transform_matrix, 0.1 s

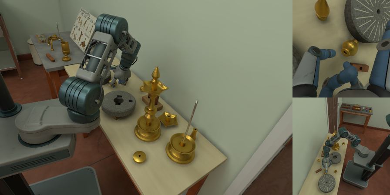R 473 355 56, -11 41 -91, 89 46 9, 35, tips 0 -33 158, 129 0 133, 0 21 163, 24 0 98. Base. Camera 178 -577 698, 38 70 -61, 90 -41 10
matrix: -0.451 0.885 -0.114 0.473 0.793 0.456 0.405 0.355 0.411 0.092 -0.907 0.056; gripper: 0.035; thumb: 0.000 -0.033 0.158; index: 0.129 0.000 0.133; middle: 0.000 0.021 0.163; ring: 0.024 0.000 0.098
base: 0.000 0.000 0.000

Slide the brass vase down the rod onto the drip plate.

matrix: -0.374 0.921 -0.110 0.468 0.816 0.384 0.432 0.344 0.440 0.071 -0.895 0.046; gripper: 0.033; middle: 0.000 0.019 0.162; ring: 0.023 0.000 0.098
